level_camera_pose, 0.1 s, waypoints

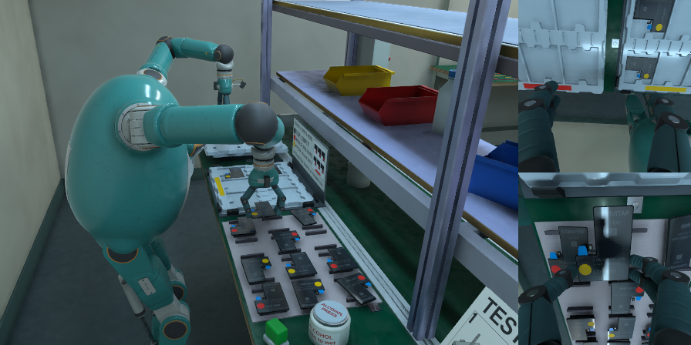R 22 649 1174, 2 100 0, 97 -2 26, 70, tips 0 -46 145, 12 42 147, -12 41 147. L -127 497 1678, 0 100 1, 23 1 -97, 126, tips 0 75 145, 12 -74 147, -12 -74 147. Base. Camera 709, 1 40 91, 100 -1 0
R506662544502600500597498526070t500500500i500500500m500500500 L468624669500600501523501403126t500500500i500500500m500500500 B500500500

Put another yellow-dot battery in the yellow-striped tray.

R509662558501600501596499526056t500510499i500492499m500492499 L468624669500600501523501403125t500500501m500501500 B499500500
